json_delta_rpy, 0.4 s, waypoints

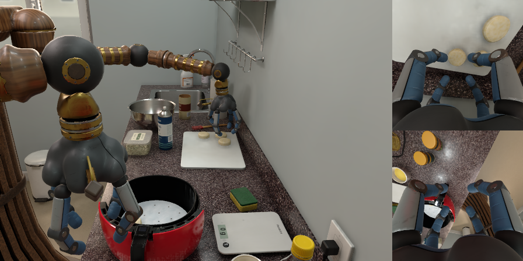R 658 -401 1199, 0 0 -100, -99 17 0, 72, tips 0 -45 179, 46 0 179, 0 46 178, -46 0 179. L 779 569 997, 11 3 -99, -93 36 -10, 72, tips 0 46 178, 46 0 178, 0 -46 179, -46 0 178. Base. Camera 908 -778 1567, -18 90 -40, 98 20 2

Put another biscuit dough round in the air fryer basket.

{"right": {"position": {"x": 0.9, "y": 0.1, "z": -0.6}, "thumb": {"thumb_x": 0.0, "thumb_y": -0.1, "thumb_z": 0.0}, "index": {"index_x": -0.2, "index_y": 0.0, "index_z": 0.0}, "middle": {"middle_x": 0.0, "middle_y": 0.1, "middle_z": -0.1}, "ring": {"ring_x": -0.1, "ring_y": 0.0, "ring_z": -0.1}}, "left": {"position": {"x": 0.9, "y": -3.2, "z": -57.1}, "rotation": {"roll": -1.9, "pitch": 6.5, "yaw": 0.3}, "thumb": {"thumb_x": 0.0, "thumb_y": 0.1, "thumb_z": 0.0}, "index": {"index_x": 0.1, "index_y": 0.0, "index_z": 0.0}, "middle": {"middle_x": 0.0, "middle_y": 0.3, "middle_z": -0.1}, "ring": {"ring_x": -0.1, "ring_y": 0.0, "ring_z": -0.1}}, "base": {"forward": 0.1, "left": 0.0, "turn_left": 0.0}}
